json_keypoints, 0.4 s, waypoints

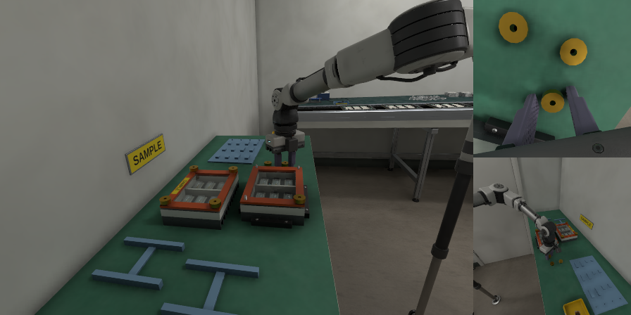R 718 -148 12, 0 0 -100, -93 -36 0, 35. Base. Camera 868 574 346, 0 -93 -36, -100 2 -6
{"arm": {"points": [717.6, -148.1, 132.2, 743.7, -137.9, 12.3, 692.1, -157.6, 12.1]}, "base": [0.0, 0.0, 0.000]}

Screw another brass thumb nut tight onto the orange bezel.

{"arm": {"points": [717.4, -149.2, 130.1, 727.4, -144.3, 10.2, 708.5, -151.5, 10.0]}, "base": [0.2, 0.1, 0.000]}
